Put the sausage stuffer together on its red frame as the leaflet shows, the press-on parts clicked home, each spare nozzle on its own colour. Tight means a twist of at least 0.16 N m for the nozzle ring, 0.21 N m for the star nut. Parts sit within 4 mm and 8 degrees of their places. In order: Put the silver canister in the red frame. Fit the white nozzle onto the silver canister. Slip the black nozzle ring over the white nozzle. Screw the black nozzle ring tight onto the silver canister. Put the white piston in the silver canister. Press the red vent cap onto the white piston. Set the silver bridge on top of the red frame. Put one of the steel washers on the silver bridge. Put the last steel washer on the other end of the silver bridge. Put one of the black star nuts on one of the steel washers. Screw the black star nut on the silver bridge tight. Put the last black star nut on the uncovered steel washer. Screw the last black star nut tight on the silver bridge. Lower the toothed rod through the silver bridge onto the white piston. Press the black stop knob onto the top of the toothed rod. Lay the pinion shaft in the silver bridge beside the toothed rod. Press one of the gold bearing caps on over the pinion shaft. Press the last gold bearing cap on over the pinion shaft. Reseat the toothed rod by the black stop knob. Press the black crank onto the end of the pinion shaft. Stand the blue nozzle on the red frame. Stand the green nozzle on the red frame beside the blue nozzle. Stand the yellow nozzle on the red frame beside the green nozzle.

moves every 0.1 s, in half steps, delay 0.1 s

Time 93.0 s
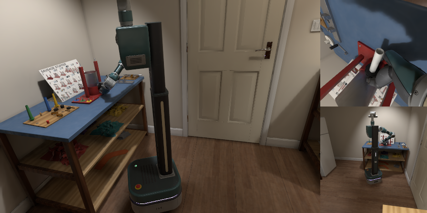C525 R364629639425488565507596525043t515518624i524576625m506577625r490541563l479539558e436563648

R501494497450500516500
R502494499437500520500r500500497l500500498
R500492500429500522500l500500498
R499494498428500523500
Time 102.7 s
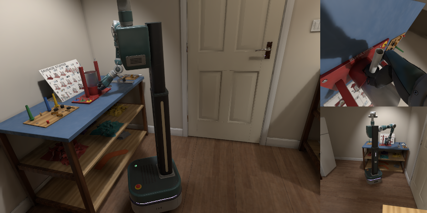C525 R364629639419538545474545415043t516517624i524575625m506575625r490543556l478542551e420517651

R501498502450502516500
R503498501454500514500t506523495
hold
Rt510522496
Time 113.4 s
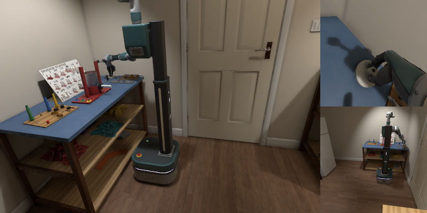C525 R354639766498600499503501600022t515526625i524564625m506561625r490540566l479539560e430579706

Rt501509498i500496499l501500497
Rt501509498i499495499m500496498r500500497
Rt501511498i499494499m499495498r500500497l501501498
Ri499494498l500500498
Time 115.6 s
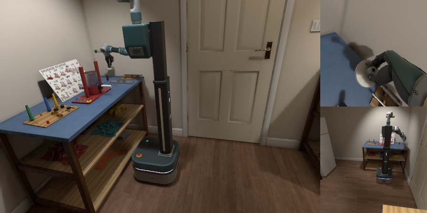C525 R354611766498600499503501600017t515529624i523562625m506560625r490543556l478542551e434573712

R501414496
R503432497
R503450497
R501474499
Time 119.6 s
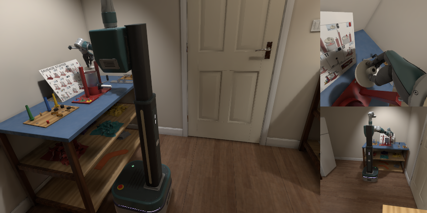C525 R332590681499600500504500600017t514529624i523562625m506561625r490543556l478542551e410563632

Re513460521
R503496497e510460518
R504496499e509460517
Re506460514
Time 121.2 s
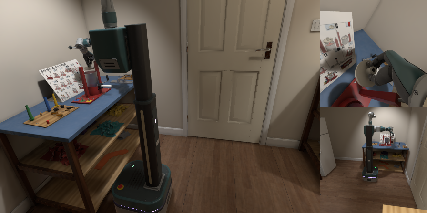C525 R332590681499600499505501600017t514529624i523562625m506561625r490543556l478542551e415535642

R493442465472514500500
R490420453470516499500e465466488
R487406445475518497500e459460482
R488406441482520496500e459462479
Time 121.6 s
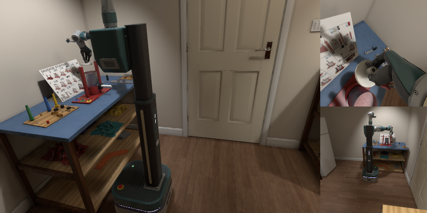C525 R330577673498598479515521597017t514529624i523562625m506561625r490543556l478542551e411531640

R494416435487524496500i499490496e469470480
R504428431493528496500e477476486
R518456431499530496500e490482496
R529488430503532494500e506484503
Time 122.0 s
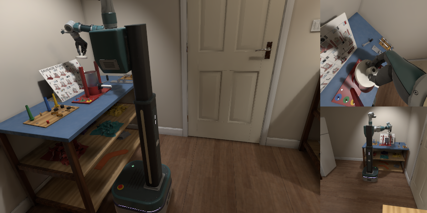C525 R329561659496596472533528590017t514529624i524561625m506561625r490543556l478542551e405524637

R542528437510536493500e524488510
R550556443515542493500e526490511
R555578453518546493500e520492508
R552584464523548491500e507494501
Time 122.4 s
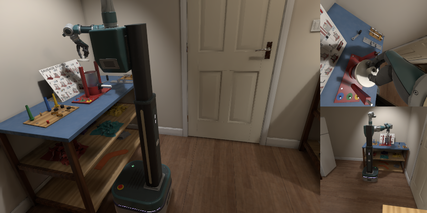C525 R338568647493598481557520579017t514529624i524561625m506561625r490543556l478542551e409521639

R539574477521550490500e486492492
R525558486517548489500e466494483
R514538494513540490500e467492482
R508526497507528493500t502516495i498490497e473494485
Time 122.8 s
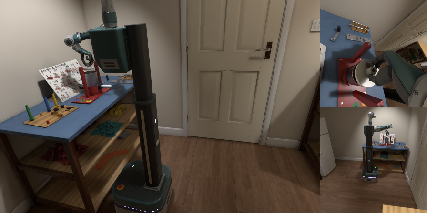C525 R345583644497600497583505556017t514529624i524561625m506561625r490543556l478542551e407519638

R504510499503516497500e484496490
R504502499e490502496
Re496502499
hold
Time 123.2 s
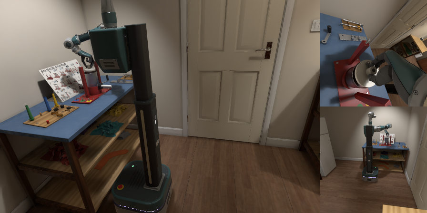C525 R345586644498600499588502547017t514529624i523562625m506560625r490543556l478542551e404518636

hold
R501500496501496499500
R501502496500494497500
R501502496500494497500
R501502496500494497500
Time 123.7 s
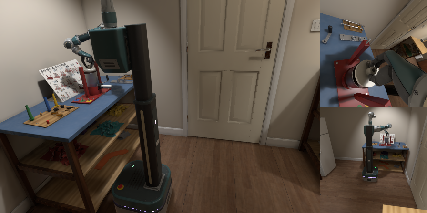C525 R345586644500600499587501550017t514529624i523562625m506560625r490543556l478542551e403518635

R501506496
R501508496
R500508497
R500508497
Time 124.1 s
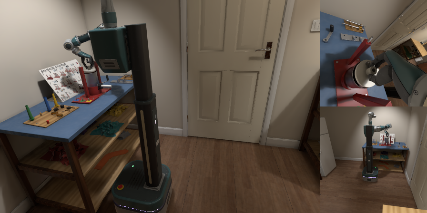C525 R345588644501600499585500552017t514529624i523562625m506560625r490543556l478542551e403519635

R503508497
R503508497
R503508497
R501508499
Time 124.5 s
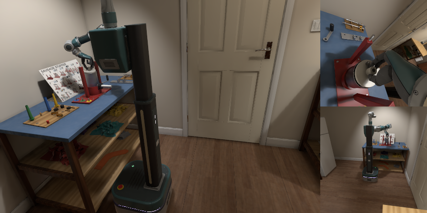C525 R345590644501600499586500552017t514529624i523562625m506560625r490543556l478542551e402520635

R500508497
R501508496
R503508497
R503508497
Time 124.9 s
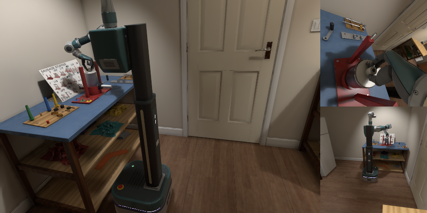C525 R345592644501600499586500552017t514529624i523562625m506560625r490543556l478542551e402521635

R501508499
R500508497
R501508496
R503508497
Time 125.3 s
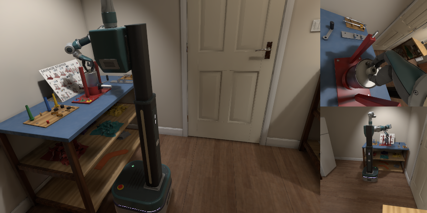C525 R345595644501600499586500552017t514529624i523562625m506560625r490543556l478542551e402522635

R503508497
R501508499t503516495
R500508497
R501508496
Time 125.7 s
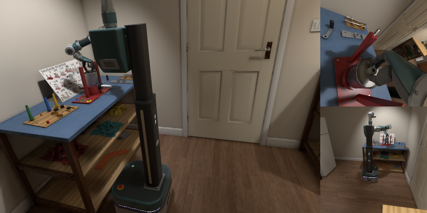C525 R345597644501600499586500552017t514529624i523562625m506560625r490543556l478542551e401523635

R501508496
R503496497
hold
hold
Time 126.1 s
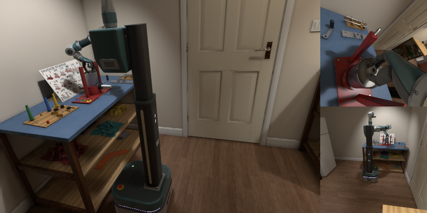C525 R345597644501600499586500552017t515529624i523562625m506560625r490543556l478542551e401524635

hold
R501498496
hold
Rt500508498i499495498m500497499
Rt499500500i500499500m500499500
Rt500499500i500501500m500501500
Rt500499500i500502500m500502500
Rt500498500i500502500m500502500
Rt500498500i500503500m500503500
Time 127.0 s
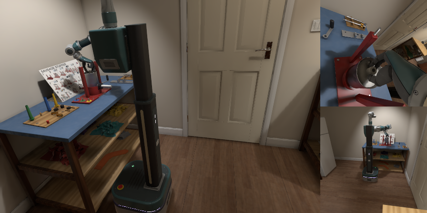C525 R345597644501600499586500552022t515526624i524564625m506562625r490543556l478542551e401524635

Rt500493500i500508500m500509500r500498504l500499503
Rt500495500m500509500
Rt500497500r500498507l501498506
Rm501503500l500499503
R503488497r500500504l500500503
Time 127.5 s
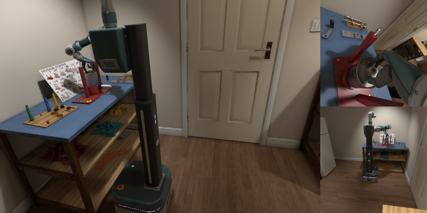C525 R345597644501600499586500552036t515521624i524572625m506571625r490541560l478541554e401524635

R503466497r500500502l500500502
R506456494499494504500t500501500i500499500m500499500r500500503l501499503
R514462489494482514500t500505500i500498500m500498500r500500501l501499502
R527474476492470520500t500502500r500500501
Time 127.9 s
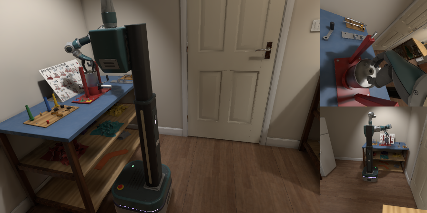C525 R345592643500600498585501553036t515521624i524572625m507572625r490541565l478540558e403521636

R538484459492458523500t500502500
R539492440495450523500t501508498i500495499m500495499r500500498l500500499
R533496423497446520500t500501500i500499500m500499500r500499500l500500501e562494519
R520498408500446514500t500506499i500497499m500497499r500500499l500500499
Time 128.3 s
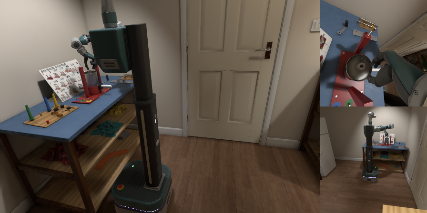C525 R352588636485599491565516574029t515526624i524569625m506570625r490541565l479539559e419520643

R505500395503450508500t499497501i500501500m500500501r500500501l500500501
R492506391506456503500t500502500i500499500m500498500l501500500
R479510393508460497500t500496501i500501501m500501501r500500501l500500501
R467512400508466491500m500501500e408488460
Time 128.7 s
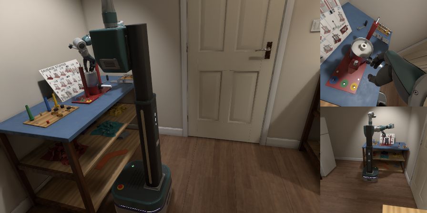C525 R354588615482598488532518593025t515528624i524568625m506568625r490540565l479539559e419518642

R453512411511474486500
R437510430513482484500t500499500
R425506448513486484500
R426500469511492489500
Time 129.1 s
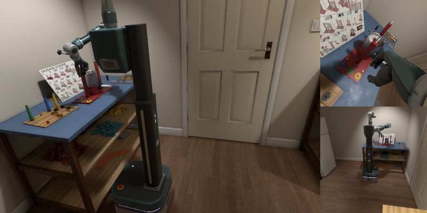C525 R344591597493600493514508599028t515525624i524568625m507568625r490540566l478539560e397517631

R440496486508496491500
R463494495506498494500
R486496497
hold
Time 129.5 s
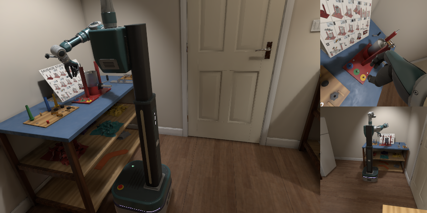C525 R331591593501600499510500600028t515525624i524568625m507569625r490540566l478539560e385517622

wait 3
R500500497
hold
R501500499
R501500499
hold
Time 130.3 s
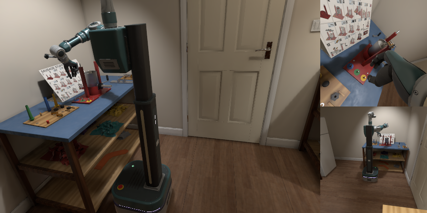C525 R331591593501600500510500600028t515525624i524568625m507569625r490540566l478539560e385517621

hold
R500510497e499504499
R500526497e499520499
R503538497e499536499
R503540497e501542501
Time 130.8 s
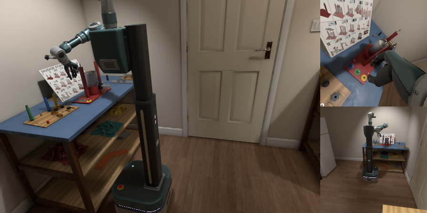C525 R331594593501600500510500600028t515525624i524568625m507569625r490540566l478539560e385519621

R501532499e501538501
R501516499e501522501
hold
hold
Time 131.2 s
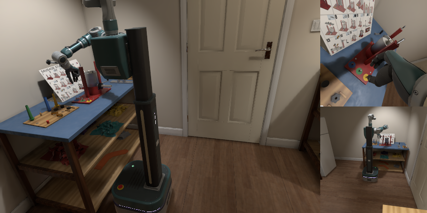C525 R331601593501600500510500600028t515525624i524568625m507569625r490540566l478539560e385526621

hold
hold
R496508479500488500500
R490516456500476500500
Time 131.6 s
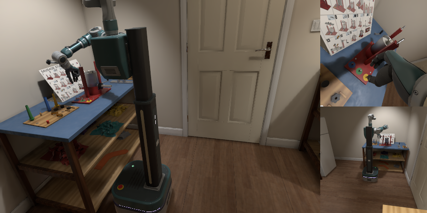C525 R331601593501600500509500600028t515525624i524568625m507569625r490540566l478539560e385526621

R482524432500464500500
R477530418499456501500
R475534411499450501500e464512456
R475536408499448501500e466508455
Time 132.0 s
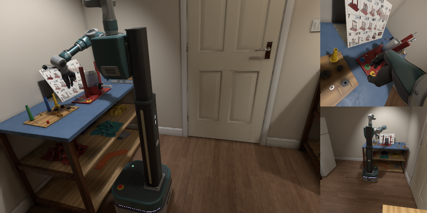C525 R327607579501600499481501598028t515525624i524568625m507569625r490540566l478539560e379528616

R475534405499450501500
R475536405499450501500
R472536405499450501500
R472536405499452501500e471518449
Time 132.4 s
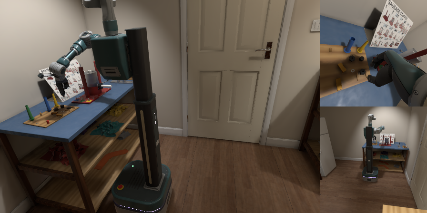C525 R321615559501600499446501584028t515525624i524568625m507569625r490540566l478539560e372531605

R474536407499452501500
R474536407501452501500
R474536407499454501500
R474536407499456501500
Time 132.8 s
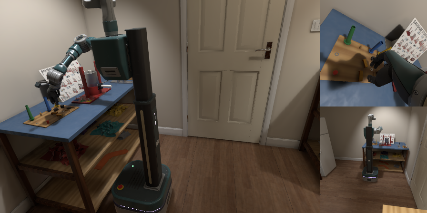C525 R315622539501600500421501561028t515525624i524568625m507569625r490540566l478539560e366536594

R475534411499458501500e488550460
R478532420499462501500e491546463
R483526438499470501500e491526463
R488518455499478501500
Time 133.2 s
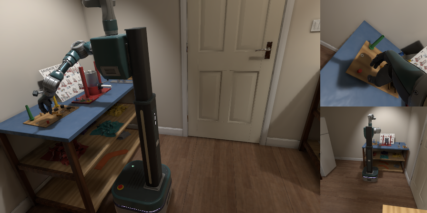C525 R310629522501600499406501535028t515525624i524568625m507569625r490540566l478539560e363545584

R493506476
hold
hold
hold
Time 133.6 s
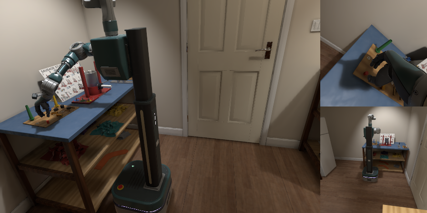C525 R309631517500600499404501529028t515525624i524568625m507569625r490540566l478539560e362546580

hold
hold
R503500500
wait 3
R501514501501498501500
R501528501
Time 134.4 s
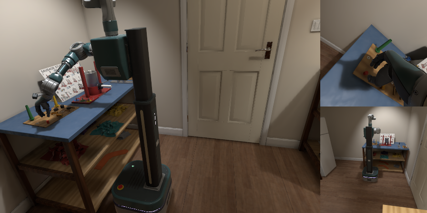C525 R309631517500600498404501529028t515525624i524568625m507569625r490540566l478539560e362546581

R501540499e504540496
R501542499e507552499
R501538499e507544499
R501528499
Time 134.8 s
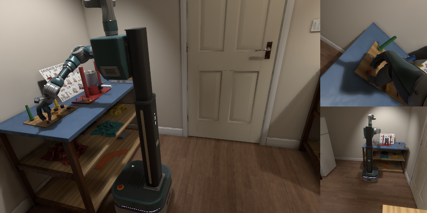C525 R309638518500600499404500528028t515525624i524568625m507569625r490540566l478539560e363554580

R501512499
R501504499
hold
Rt500502500i500497500m500497500
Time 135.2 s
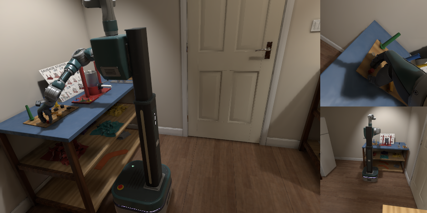C525 R308642518500600499404500528028t515525624i524568625m507569625r490540566l478539560e364557580

Rt500505500i500495500m500495500
Ri500495500m500495500
Rt500504500i500494500m500495500
Rt500504500i500494500m500495500
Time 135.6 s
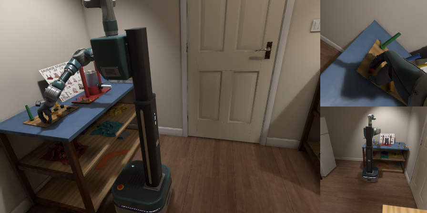C525 R308642518500600499404500528019t515530624i524563626m506564625r490540566l478539560e364557580

Ri500494500m500495500
Rt500504500i500494500m500495500
Rt500504500i500494500m500495500
Rt500499500i500499499m500495500
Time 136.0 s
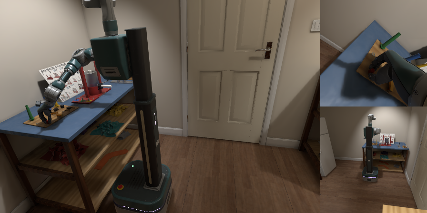C525 R308642518500600499404500528010t515533625i524557626m507557625r490540566l478539560e364557580

Rm500497500
Rt501510497i499494498m500497498r500500499l501500499
Rt502519495i498491498m499495497r500500497l501500497
Rt502518495i498491498m499495497
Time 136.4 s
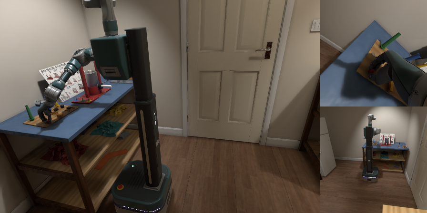C525 R308642518500600499404500528007t515533624i524556626m507555625r490540565l479539559e363557580

Ri498490497m499494497r500500497l501500497
Rr500500497l501500497
hold
Ri497490496r500500497l500500498
